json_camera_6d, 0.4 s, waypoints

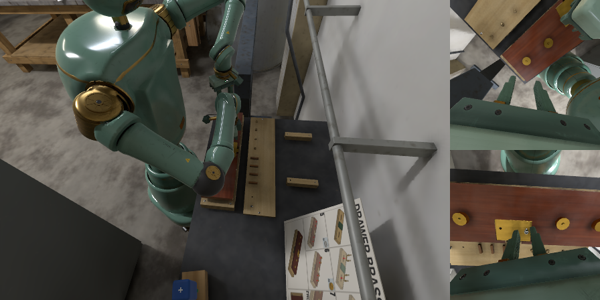R 22 -37 899, 6 57 82, -15 -81 57, 22. L 1 -225 927, 6 57 82, -87 43 -24, 38. Base. Camera 811, -6 -57 -82
{"right": {"position": [0.022, -0.037, 0.899], "rotation": [-0.987, 0.159, -0.037, -0.151, -0.807, 0.571], "gripper": 0.022}, "left": {"position": [0.001, -0.225, 0.927], "rotation": [0.492, 0.697, -0.522, -0.869, 0.433, -0.241], "gripper": 0.038}, "base": [0.000, 0.000, 0.000]}

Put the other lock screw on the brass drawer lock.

{"right": {"position": [0.042, 0.010, 0.840], "rotation": [-0.987, 0.160, -0.036, -0.152, -0.807, 0.571], "gripper": 0.022}, "left": {"position": [0.001, -0.225, 0.927], "rotation": [0.492, 0.697, -0.522, -0.869, 0.433, -0.241], "gripper": 0.038}, "base": [0.000, 0.000, 0.000]}
